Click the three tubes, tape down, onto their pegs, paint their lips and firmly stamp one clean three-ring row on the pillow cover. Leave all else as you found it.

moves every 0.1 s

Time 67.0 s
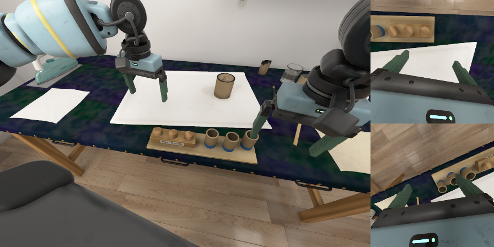C548 R553564295500600500407500536110e613521249 L469570345500600499407500537110e399526315 E522548

hold
B501502503
B503508509
B507516517
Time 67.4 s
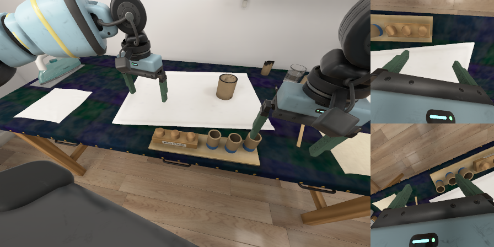C548 R553564295499600500407499536110e613521248 L469570345499600499407500537110e400526315 E522548

B510524525
B511529532
B512532535
B512532535
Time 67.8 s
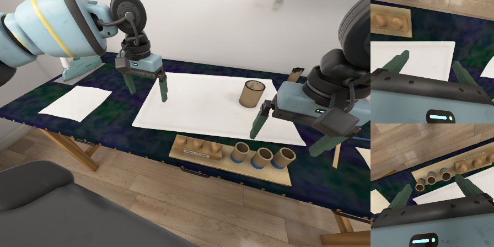C548 R553564295500600500407500536110e615521246 L469570345500600499407500537110e402526314 E522548

B512530532
B510526528
B508519522
B504511513
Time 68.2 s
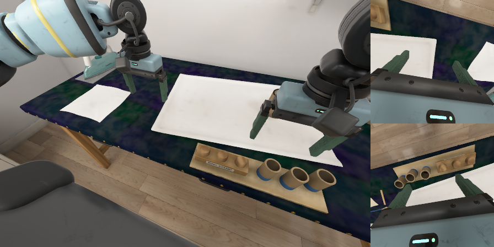C548 R554564295500600500407500536110e614521247 L470570345500600499407500537110e401526314 E522548

hold
hold
hold
hold
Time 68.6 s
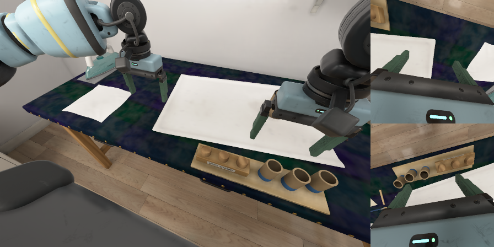C548 R553564295500600500407500536110e613521249 L469570345500600499407500537110e399526315 E522548

hold
hold
hold
hold
R500496500e500510504 L500496500e502510503
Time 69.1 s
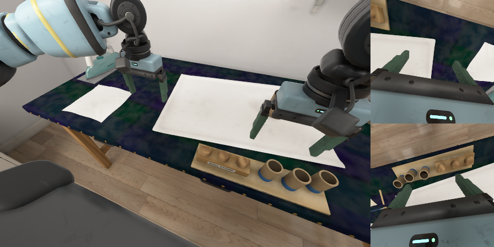C548 R553564295500600500407500536110e613521249 L469570345500600499407500537110e399526315 E522548

R499488500e498520509 L500488500e503517506
R500482500e496520511 L500482500e507518505
R500485500e495515508 L500485500e507514504
R500486500e495509506 L500486500e507508502
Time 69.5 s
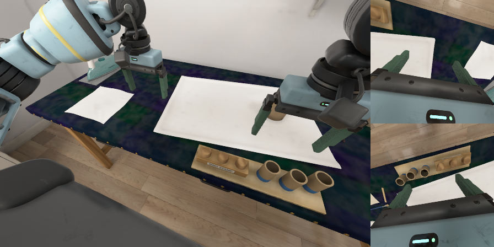C548 R554561296500600500407500536110e612534253 L470568346500600499407500537110e402538318 E522548

R500489501e494507505 L500490500e507507501
R500497500e496511504 Le506510501
R500502500 L500502500
hold
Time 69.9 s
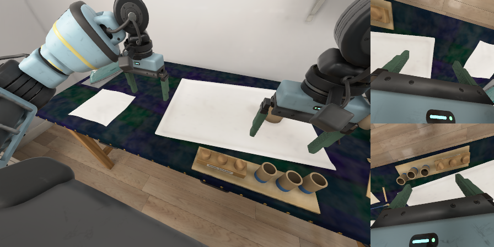C548 R554564297500600500407500536110e611541256 L470570347500600499407500537110e405545319 E522548

hold
hold
hold
L501501498499499499500
L502503495497499497500
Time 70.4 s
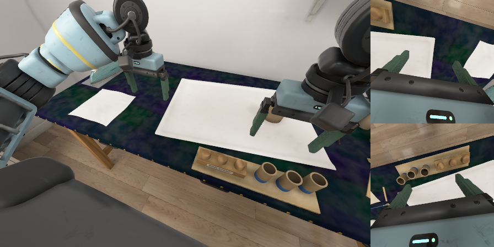C548 R554564297500600500407500536110e611541256 L471570347500600499407501536110e405545319 E522548

L503505491494498495500
L504506487492496493500e491502496
L506506482489495491500e486499494
L508505478486493489500e485501493
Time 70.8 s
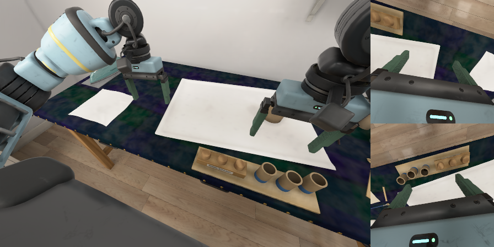C548 R554564297500600500407500536110e611541256 L472573342511599487406514531110e401546318 E522548

L509504474483491488500e484504492
L510501472481489487500e481503490
L511497470478487486500e480503489
L511490470475485485500e480502488
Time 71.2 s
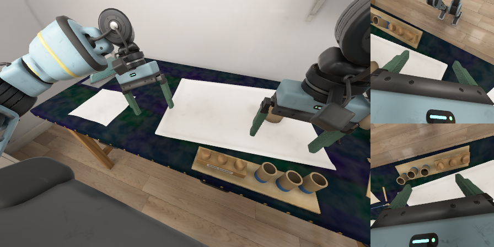C548 R554564297500600500407500536110e611541256 L477573330533588464408538508110e393547314 E522548

L511485472473483486500e480503487
L510481476471481487500e480503486
L509477480470481488500e480503485
L508473486469480489500e481501485
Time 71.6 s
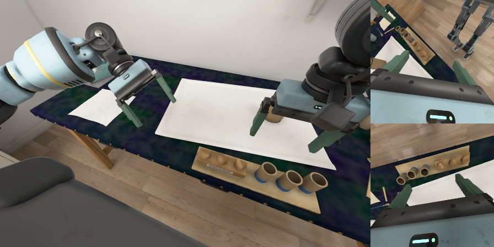C548 R554564297500600500407500536110e611541256 L481565319560559446420548465110e385548308 E522548

L506472493469480490500e481500484
L504472498469481491500e482500484
L502473503471482493500e483500484
L501477508473484494500e486501486
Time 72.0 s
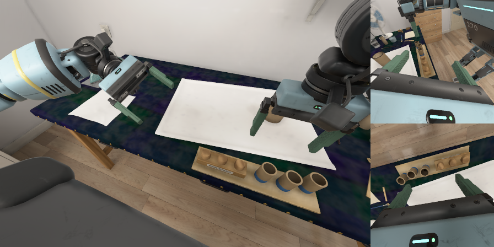C548 R554564297500600500407500536110e611541256 L483553318581526447442532425110e377548301 E522548

L499479510475486495500e487499487
L498484511478488496500e489497489
L497487511483490496500
L498490509487492497500
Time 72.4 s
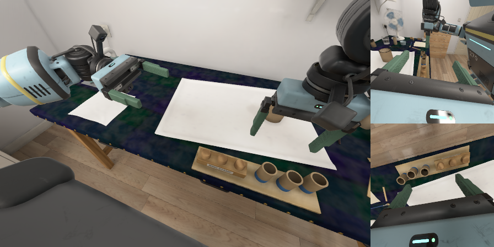C548 R554563297500600500407500536110e611540256 L482545322591505459459507409110e372547296 E522548

L498495506491495499500
L499498503496498499500
hold
L500500500500500500500
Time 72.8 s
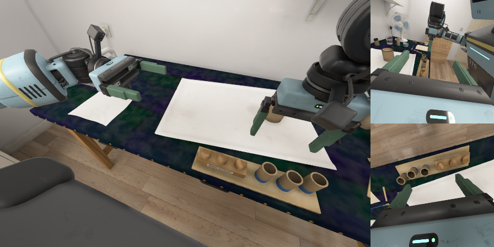C548 R554563297500600500407500536110e611540256 L482544324593500463463500407110e371547295 E522548

hold
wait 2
R500501500500502500500
R500502501500506500500
R501503501500511500500e503496497
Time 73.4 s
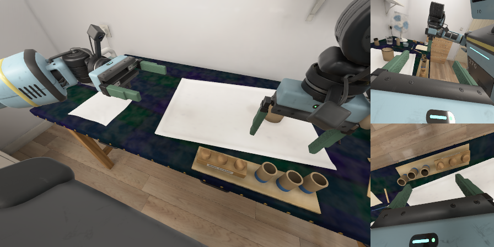C548 R554564297500600500409500542110e611540256 L482544324593500463463500407110e371547295 E522548

R502504501500515500500e503490496
R502505501500519500500e503490496
R502506502500523499500e503490496
R503508502500526499500e504490495
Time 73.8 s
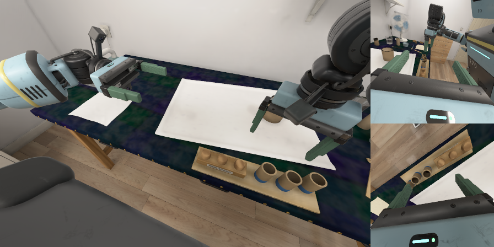C548 R555567298501600500426501567110e612538255 L482545324593500463463500407110e371547295 E522548

R505508502500529500500e506490493
R506509502500531500500e506491493
R507508502500532500500e504489494
R507508502501532500500e505487493
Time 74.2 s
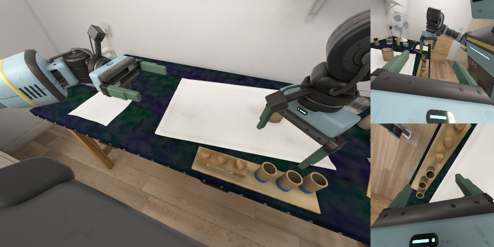C548 R558570299501600499464501593110e614533252 L482544324593500463463500407110e371547295 E522548

R507509502501532500500e505490492
R508509501500531500500e505491492
R508507501500528500500e504491493
R508507501501526500500e504492493
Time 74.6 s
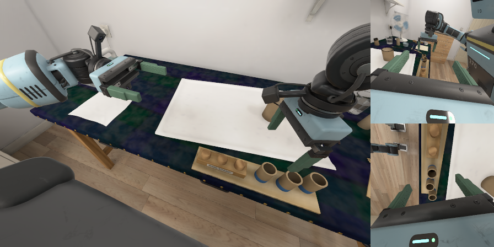C548 R561574299501600499508500600110e616528248 L482544324593500463463500407110e371547295 E522548

R507506501501523500500e503492494
R506504501500518500500e502494496
R504504501500514501500e501495497
R503502501500509501500
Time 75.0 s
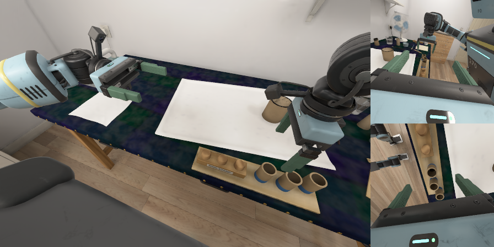C548 R563576300500600500533500594110e617526246 L482545324593500463463500407110e371547295 E522548

R501501500500504500500
hold
R500500500
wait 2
R500513500500500500465 L500500500500499500475
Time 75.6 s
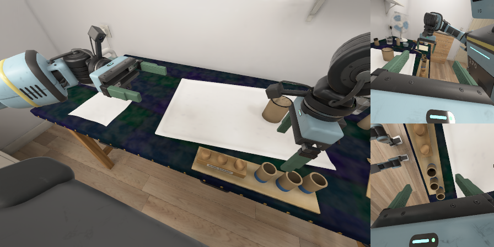C548 R563576300500600500535500594110e617525246 L482545324593500463463500407110e371547295 E522548

R500527500
R500537500
R500541500501500500500
R500538499
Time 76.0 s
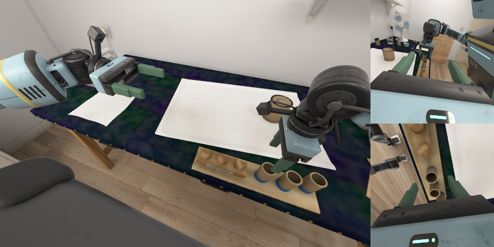C548 R563591300500600500535500594075e618533247 L482545324593500464464500407085e371547294 E522548

R500530499
R500516500
hold
hold
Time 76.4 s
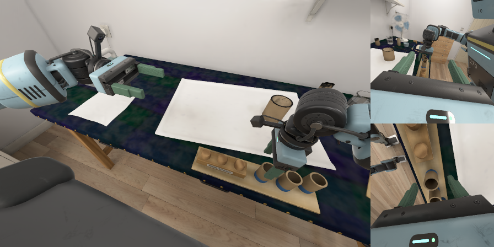C548 R563599300500600500535500594075e618537247 L482544324593500464464500407085e371547295 E522548

hold
R503509497e502502497
R505518495e504505495 Le500502500
R505522496 L501500500
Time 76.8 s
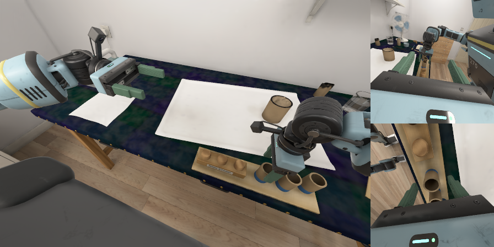C548 R565604299500600500535500594075e619538246 L482545324593500464464500407085e371547295 E522548

R502521498
R500519500
R499519500
R500519500
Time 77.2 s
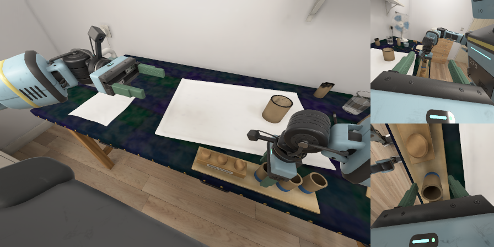C548 R565612298500600500535500594075e619543246 L482545324593500464464500407085e371547295 E522548

R500517500
R500511500
hold
hold
hold
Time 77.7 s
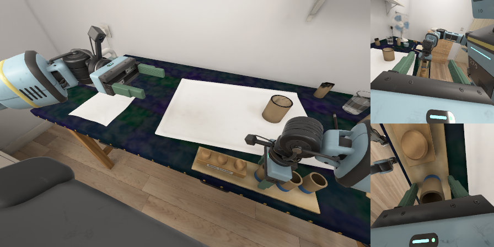C548 R565616298500600500535500594075e619545247 L482545324593500464464500407085e371547295 E522548

R500499501500500501460
R500499501500500501460
R500500500500500500460
R500500499500500500460
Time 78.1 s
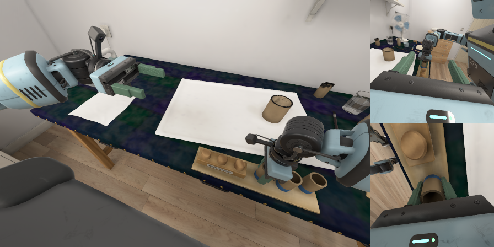C548 R565616299500600500535500594043e619545246 L482545324593500464464500407085e371547295 E522548

R500500500500500500460
R500500500500500500490
R500492500500500500490
R500478500500500500490
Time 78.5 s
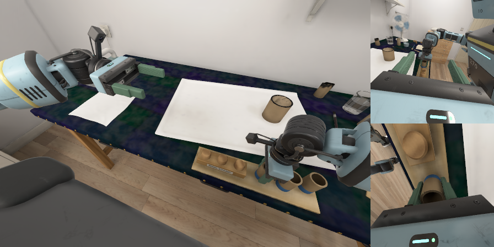C548 R565613298499600500535500594042e619545246 L482545324593500464464500407085e371547295 E522548

R497465502
R490460503e495478506
R478468507e486479516
R463485511
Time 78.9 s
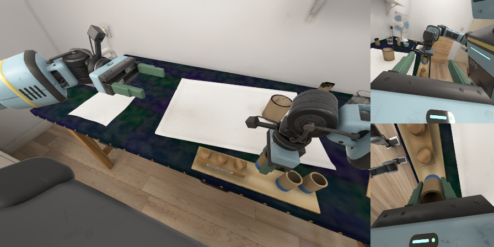C548 R558599301500600500535500594042e617537249 L482544324593500464464500407085e371548295 E522548

R458498513
R465505511
R478505507
R491503502
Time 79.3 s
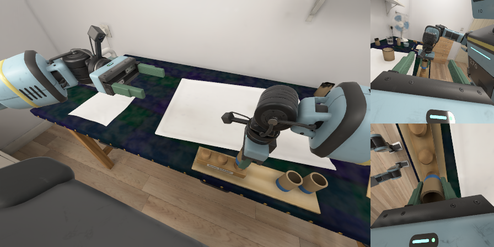C548 R545600305500600500535500594042e607537259 L482544324593500464464500407085e371547295 E522548

hold
R500500500
hold
R499503500
